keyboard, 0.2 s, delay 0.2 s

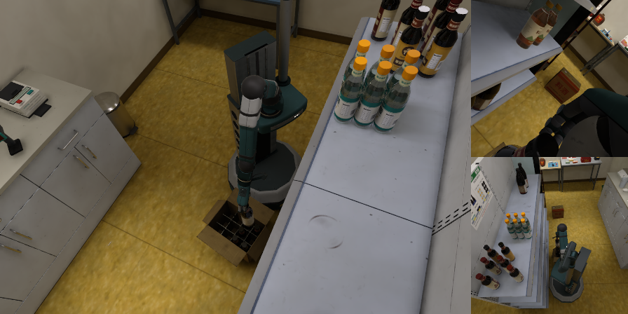R -85 1355 563, 0 100 0, -33 0 -95, 25, tips 15 28 124, 22 68 126, 4 67 125. Base. Camera 2104, -8 85 53, 100 10 0

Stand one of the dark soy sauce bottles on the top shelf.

> r18 x15
